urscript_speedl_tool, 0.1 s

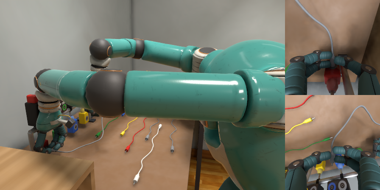R -175 299 784, -15 99 8, -53 -1 -85, 3, tips 0 -11 129, 12 8 129, -12 10 130. L -293 379 636, -10 99 4, -31 0 -95, 3, tips 0 11 130, 12 -8 130, -12 -10 131. Base. Camera 414, 0 29 96, 100 0 0

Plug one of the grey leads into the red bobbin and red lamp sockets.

speedl(in_tool([0.000, 0.000, 0.000, 0.00, 0.00, 0.00]), a=5) # right
rq_move(255) # right
set_thumb([0.000, 0.000, 0.000]) # right
set_index([0.000, 0.000, 0.000]) # right
set_middle([0.000, 0.000, 0.000]) # right
speedl(in_tool([0.000, 0.000, 0.000, 0.00, 0.00, 0.00]), a=5) # left
rq_move(255) # left
set_thumb([0.000, 0.000, 0.000]) # left
set_index([0.000, 0.000, 0.000]) # left
set_middle([0.000, 0.000, 0.000]) # left
set_base([0.000, 0.000, 0.00])
